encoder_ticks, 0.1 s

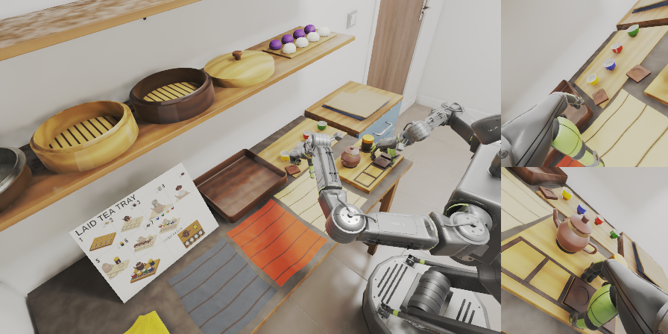R joints 78 52 -73 138 54 -99 84, 395 -164 44, -1 0 -100, 100 -8 -1, 65, tips 15 7 124, 24 86 125, 6 87 125, -10 41 65, -21 39 58. L joints 102 41 -86 87 82 -69 28, 589 169 144, 0 0 -100, -94 34 0, 96, tips 15 12 123, 24 -106 124, 7 -106 126, -10 -40 66, -22 -39 59. Torso joints 244. Base. Camera 95 903 939, 56 -51 -66, -73 -67 -11
2941,2636,1220,3620,2667,925,3001,65,15,7,124,24,86,125,6,87,125,-10,41,65,-21,39,58,3211,2518,1064,3039,2977,1260,2371,96,15,12,123,24,-106,124,7,-106,126,-10,-40,66,-22,-39,59,244,0,0,2048

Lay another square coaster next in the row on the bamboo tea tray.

2946,2635,1225,3620,2676,920,3001,67,15,6,124,24,86,125,6,87,125,-10,40,66,-21,39,60,3211,2518,1064,3039,2977,1260,2371,96,15,12,123,24,-106,125,7,-106,126,-10,-41,65,-21,-39,59,244,0,0,2048
